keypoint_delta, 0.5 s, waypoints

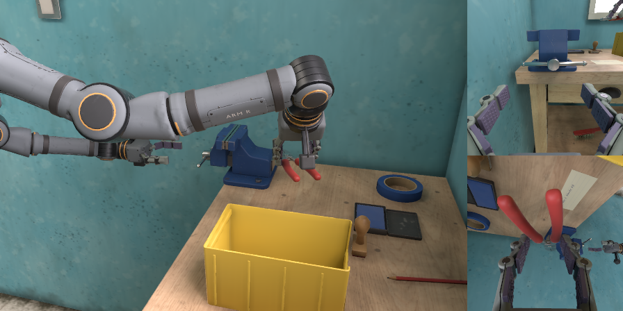R 121 344 789, 2 81 59, -100 2 1, 50. L -176 506 1191, 97 -3 -23, -23 0 -97, 106. Camera 541, 0 40 92, 100 0 0

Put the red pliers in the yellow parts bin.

R445466423476528456517544389 L500500500499500501499500501
